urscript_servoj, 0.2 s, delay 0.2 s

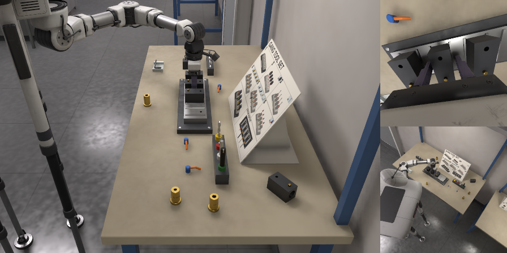R joints -30 89 90 102 91 90 -47, 715 -181 933, 0 0 -100, -42 -91 0, 56. Torso joints 684. Base. Camera 159 -1310 1610, 35 74 -57, 90 -43 0
servoj([-0.5255, 1.5479, 1.5742, 1.7782, 1.5922, 1.5717, -0.8141])
rq_move(125)
set_torso([0.684])
set_base([0.000, 0.000, 0.0000])

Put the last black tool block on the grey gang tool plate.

servoj([-0.5238, 1.6109, 1.5039, 1.7701, 1.5164, 1.6273, -0.8018])
set_base([0.000, 0.000, 0.0003])
